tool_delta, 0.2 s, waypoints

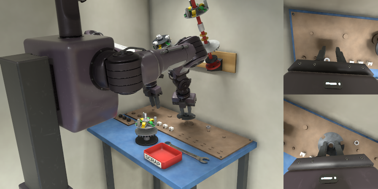R 199 543 1324, 16 91 39, 92 0 -38, 25. L 49 548 1466, 17 98 13, 62 0 -79, 34. Base. Camera 1472, -2 31 95, 100 5 0

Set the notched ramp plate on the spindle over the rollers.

R482476458499500502475 L499500501500500500500 B500500500
